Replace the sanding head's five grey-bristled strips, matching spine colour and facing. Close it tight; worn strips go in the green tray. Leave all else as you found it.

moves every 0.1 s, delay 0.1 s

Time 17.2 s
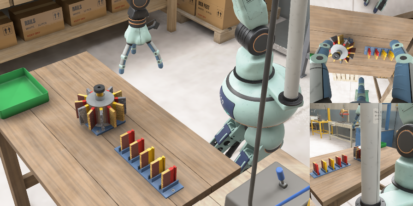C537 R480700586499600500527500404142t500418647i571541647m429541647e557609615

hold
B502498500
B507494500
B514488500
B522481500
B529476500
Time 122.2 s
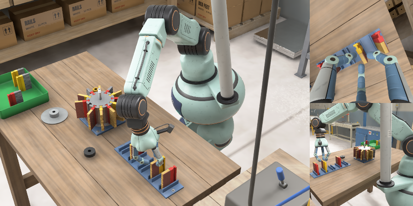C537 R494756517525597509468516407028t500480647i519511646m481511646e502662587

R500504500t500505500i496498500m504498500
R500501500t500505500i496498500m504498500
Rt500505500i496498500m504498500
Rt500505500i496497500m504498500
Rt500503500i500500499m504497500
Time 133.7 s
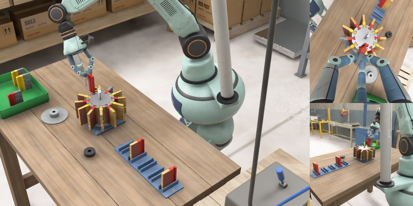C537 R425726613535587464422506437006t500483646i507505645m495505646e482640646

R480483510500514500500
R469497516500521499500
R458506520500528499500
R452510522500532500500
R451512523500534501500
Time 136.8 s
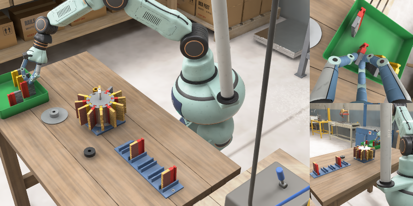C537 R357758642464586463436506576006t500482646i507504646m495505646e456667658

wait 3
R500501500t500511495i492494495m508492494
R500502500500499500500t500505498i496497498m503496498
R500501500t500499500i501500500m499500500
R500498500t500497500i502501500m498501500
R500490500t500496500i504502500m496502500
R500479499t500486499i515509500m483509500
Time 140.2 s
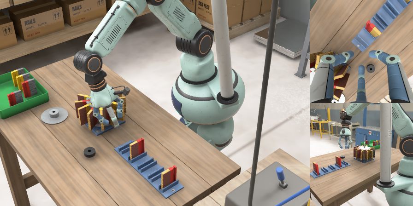C537 R463743550527596501448515416043t500470646i526515647m475515647e493646611

R532508472502484501500
R518514483501490501500
R509517492500495500500
R503512498
hold
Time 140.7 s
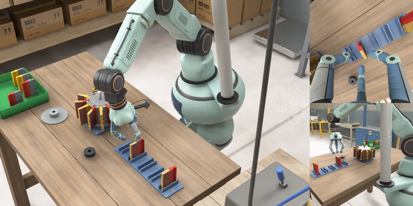C537 R475749540524597510467517407043t500470646i526515647m475515647e495650603

hold
hold
R500507501t500505500i495497500m505497500
R500515501499499500500
R499516501t500505500m505497500
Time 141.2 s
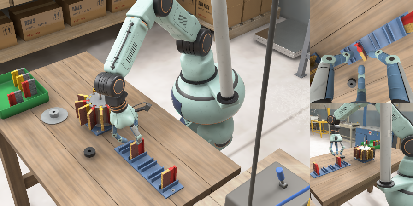C537 R475752540524597509468517407036t500474646i523513647m478513647e495651602

R499514501t500505500i495497500m505497500
R500511501t500505500i495497500m505497500
R500507500t500505500i495497500m505497500
R500503500t500505500i495497500m505497500
Rt500505500i495497500m505497500
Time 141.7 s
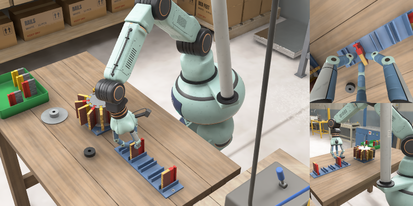C537 R475757540524597509468516407021t500481646i516509647m485509647e494653601

Rt500505500i495497499m505497499
Rt500505500i499500499m506497499
Rt500505500m506497499
Rt500503500
Rt500499500m505497500
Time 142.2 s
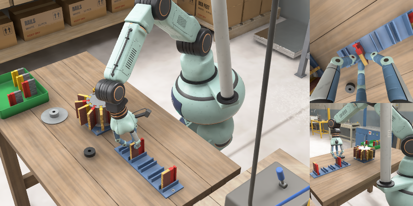C537 R475757540524597509468516407013t500487647i516509647m490505647e494653601

Rm505497500
Ri498499499m506497499
Rt500504499i495497498m505498497
Rt500509496i489494495m510496493
Rt500512494i484492492m514494490
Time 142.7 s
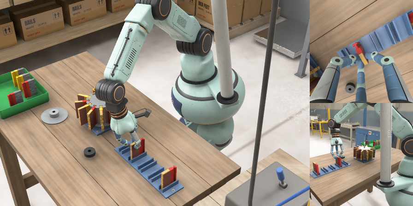C537 R475757540524597509468516407008t500489646i516508647m493502646e494653601

Rt500510495
Ri484492492
Ri485492492
hold
R500498500
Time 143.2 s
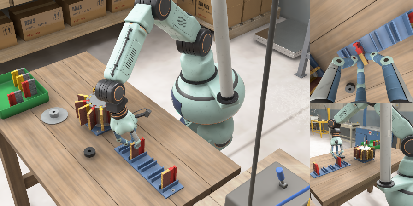C537 R475757540524597509468516407006t500491645i516508647m494501645e494653601

R500489500m512496493
R500478500
R499468502500501500500
R496462506500504500500
R488464519500512500500
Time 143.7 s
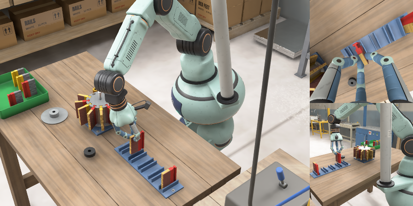C537 R474744541524597508465516407006t500491645i516508647m494501645e496648606

R480471533500519499500
R474475543501525499500
R469476549501529499500
R469477551501530499500
R469478551500530499500
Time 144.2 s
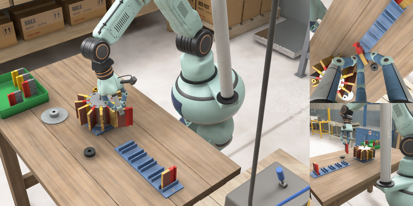C537 R460730564526596495428517433006t500491645i516508647m494501645e497637626

R469478550500530499500
R469477550501530499500
R469478550501529499500
R469478551500529500500
R469479551500530500500
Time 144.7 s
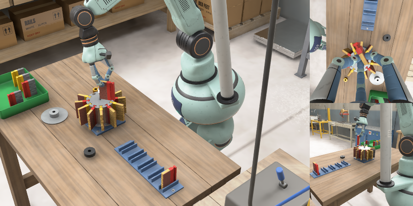C537 R443718591521596480403518482006t500491645i516508647m494501645e502630641

R471483549501529499500
R472494545501527499500
R475508540500524500500
R482524529500517500500
R489535519501511500500i485491492m511497494
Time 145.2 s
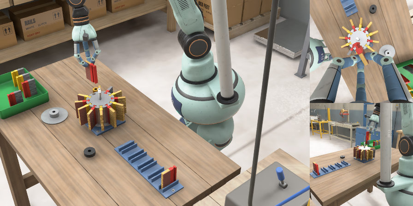C537 R429719613512595472406519527006t500491645i516508647m494501645e502630647

R495533508501506501500
R498525503
R500513501
hold
hold
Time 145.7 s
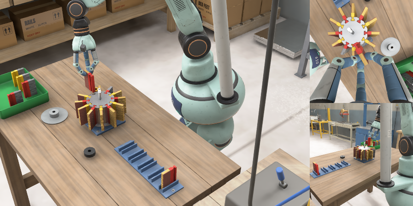C537 R428730615509596472407519532006t500491645i516508647m494501646e498632647

hold
R500501499
R500503499500500499500
R500504499
R499504500500500499500t500509495
R500504500
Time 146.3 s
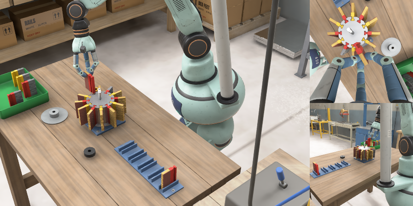C537 R428731615511595472407520532006t500491645i516508647m494501646e497632646

R500504500
R500505500
R500505500
R500503500
R500501500
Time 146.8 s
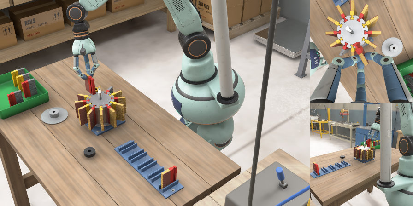C537 R428733615511595472407520532006t500491645i516508647m494501646e496633646

hold
hold
R500508500
R500516500
R500524500
R500528500
